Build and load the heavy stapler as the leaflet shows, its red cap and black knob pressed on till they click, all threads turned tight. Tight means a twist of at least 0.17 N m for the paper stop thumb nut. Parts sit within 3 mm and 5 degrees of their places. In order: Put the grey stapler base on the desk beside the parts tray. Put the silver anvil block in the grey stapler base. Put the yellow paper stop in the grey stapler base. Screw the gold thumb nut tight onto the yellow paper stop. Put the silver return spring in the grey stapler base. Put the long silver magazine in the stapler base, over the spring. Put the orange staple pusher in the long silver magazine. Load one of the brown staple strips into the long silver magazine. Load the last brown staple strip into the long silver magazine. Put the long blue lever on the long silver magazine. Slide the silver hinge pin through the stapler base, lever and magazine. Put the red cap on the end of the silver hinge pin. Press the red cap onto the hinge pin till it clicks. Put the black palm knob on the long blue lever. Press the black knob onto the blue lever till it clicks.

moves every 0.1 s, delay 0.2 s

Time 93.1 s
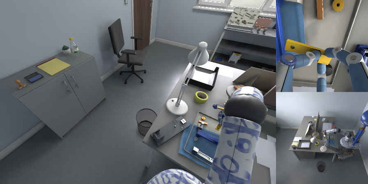C545 R634671355500600500582499557013t500488644i515506646m485507644e578574306 E531546

R461483505501477501500
R452492507501472501500i472492483m525495486
R449498507501470501500t500507496
R449499507502470501500i472493483
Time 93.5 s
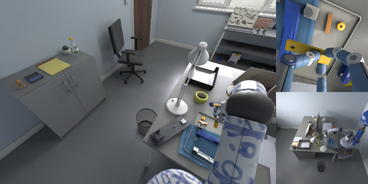C545 R621662356499600502564499577013t500488644i515506646m485507645e572565302 E531546

R449500507502469501500m525496486
R449500507501469501500m525496487
R448500507502469501500t500506497m524496487
R449501506502470501500
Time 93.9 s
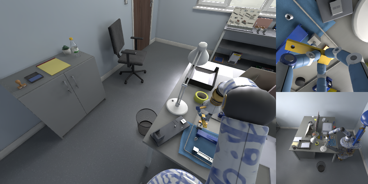C545 R599662359498600504523496597014t500488644i515506646m485507645e564558297 E531546

R450504506502472501500
R453508507502475501500i472493483m525496487e485498501
R462515506502481500500e487502505
R471521504501488500500m525497487
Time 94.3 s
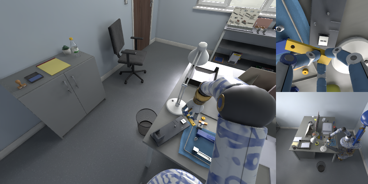C545 R576663362495600506479493598014t500488644i515506646m485507645e558554294 E531546

R480523502t500505498i471493483
R488521501
R494512501i471494483
hold
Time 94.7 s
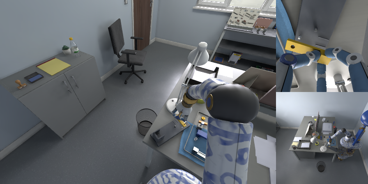C545 R564673363494600506465492593014t500488644i515506646m485507645e553557299 E531546

R500500500i471494482
hold
R501501500500499500500t501504498
R501504500499499500500t501504498
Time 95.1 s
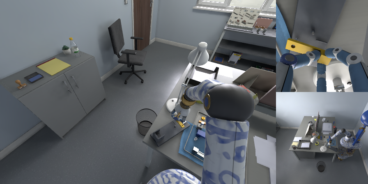C545 R564674363494600507465492593014t500488644i514507646m485507645e553558299 E531546

R502508500498500499500t501504498
R501507500t501504498i470494482
Rt501504498
Rt501504498
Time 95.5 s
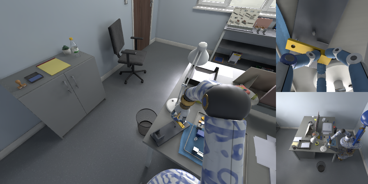C545 R564677363495600505465494593014t500488644i514507646m485507645e553559301 E531546

Rt501504498
Rt501503498
Rt501503498i470494482
R500500500499499500500t501503498
R500502500
R500504500t501504499
R501504500t501503499
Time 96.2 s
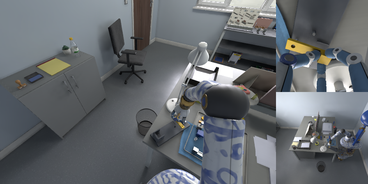C545 R564677363495600504464495593014t500488644i514507646m485507645e553560302 E531546

R500504500t501503499
R499506500501500498500t501503498
R499507499502500496500t501504498
R499507499503500495500t501503498
